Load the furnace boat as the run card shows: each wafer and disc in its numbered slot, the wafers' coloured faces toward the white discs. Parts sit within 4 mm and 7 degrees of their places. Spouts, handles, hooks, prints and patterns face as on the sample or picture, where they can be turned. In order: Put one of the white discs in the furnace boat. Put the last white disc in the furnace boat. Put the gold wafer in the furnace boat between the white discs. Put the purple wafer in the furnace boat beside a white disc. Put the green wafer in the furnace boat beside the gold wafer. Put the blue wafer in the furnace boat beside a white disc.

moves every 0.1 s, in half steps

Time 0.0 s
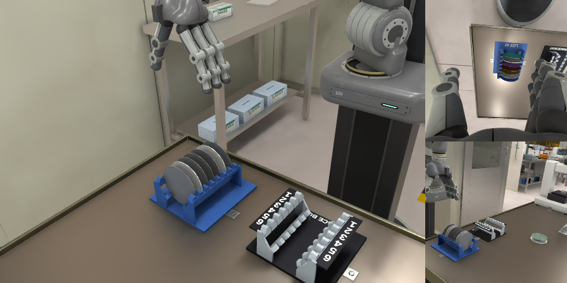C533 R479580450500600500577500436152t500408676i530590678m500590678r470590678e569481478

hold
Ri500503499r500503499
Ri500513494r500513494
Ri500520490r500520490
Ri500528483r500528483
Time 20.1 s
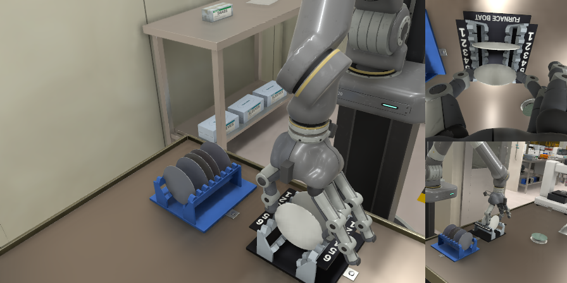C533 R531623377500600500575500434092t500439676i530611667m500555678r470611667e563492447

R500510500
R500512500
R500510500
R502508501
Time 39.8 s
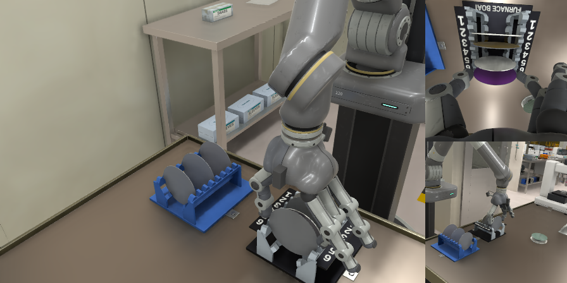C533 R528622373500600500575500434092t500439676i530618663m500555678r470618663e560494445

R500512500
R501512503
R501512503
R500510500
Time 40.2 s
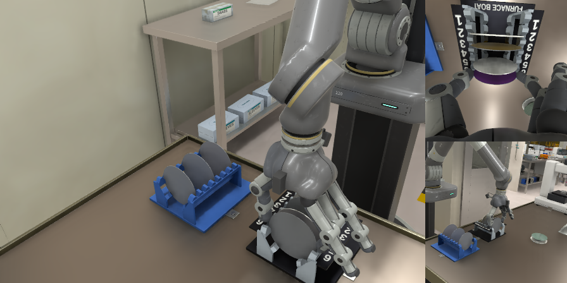C533 R528625373500600500575500434092t500439676i530618663m500555678r470618663e559495444

R500508500
R500504500
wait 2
Rt500501500m500499500
Rt500501500m500500501
Rt500498500m500502500
Rt500497500m500503500
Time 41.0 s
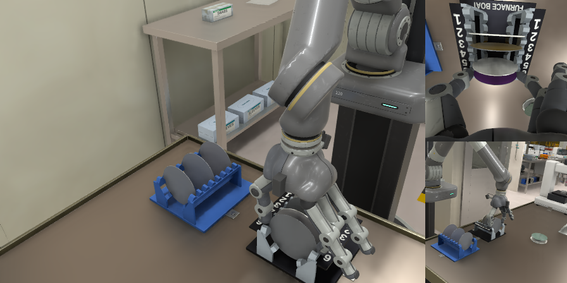C533 R528626373500600500575500434094t500439676i530618663m500556678r470618663e559495444

Rt500495500m500504500
Rm500503500
Rt500499500i500503498m500503500r500503498
Rt500501500i500504496r500504496
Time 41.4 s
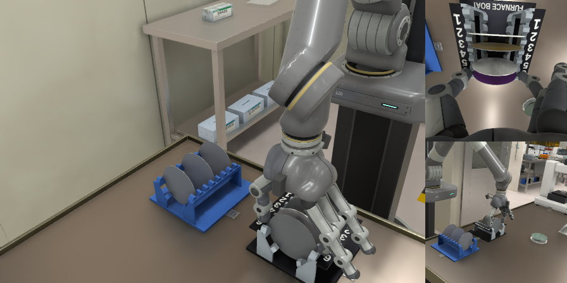C533 R528626373500600500575500434101t500435676i530620661m500560678r470620661e559495444

R500492500i500504496r500504496
R500478500i500505496r500505496
R495458504i500505496r500505496
R488440511
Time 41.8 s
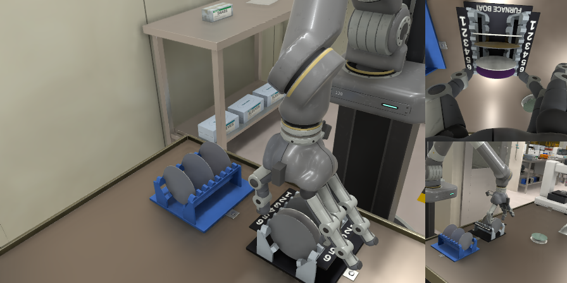C533 R527619373500600500575500434101t500436676i530622659m500561678r470622660e560494446

R474432526i500504496r500504496
R457438546i500502498r500502498
R447456568
R451478585
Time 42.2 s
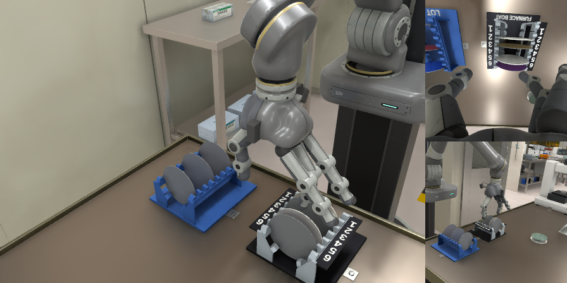C533 R518608385500600500575500434101t500436676i530624657m500561678r470624657e563488456

R458492592
R463498595
R468500598
R470500599
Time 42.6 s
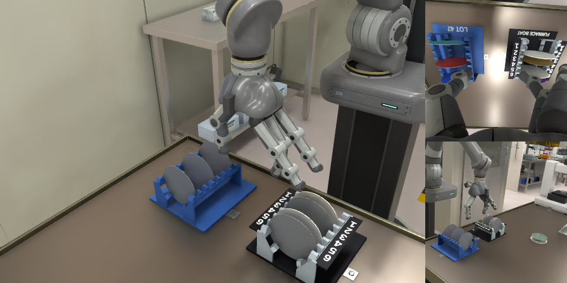C533 R510607407500600500575500434101t500436676i530624657m500561678r470624657e566484466

R468500598
R465502596
R458512589
R450524582
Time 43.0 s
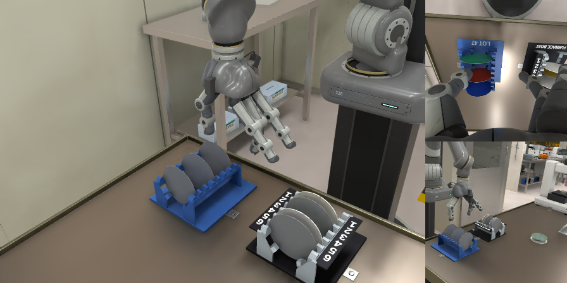C533 R502609427500600499575499434101t500436676i530624657m500561678r470624657e568482473

R451544566
R458558547
R472560525
R487552509
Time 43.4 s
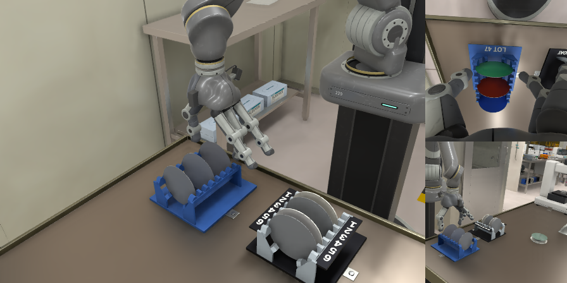C533 R494621436501600500575499434101t500436676i530624657m500561678r470624657e558486473

R499538502
R502524501
R500514500
hold
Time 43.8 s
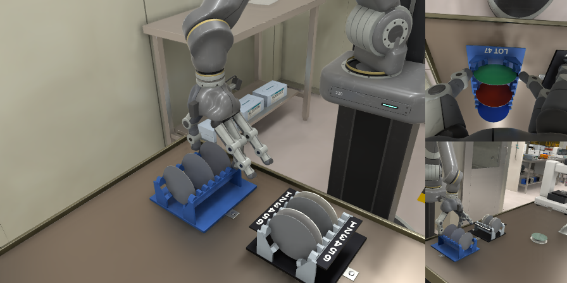C533 R494626436500600500575500434101t500436676i530624657m500561678r470624657e555488472

hold
hold
hold
R500502500t500505500m500495500
hold
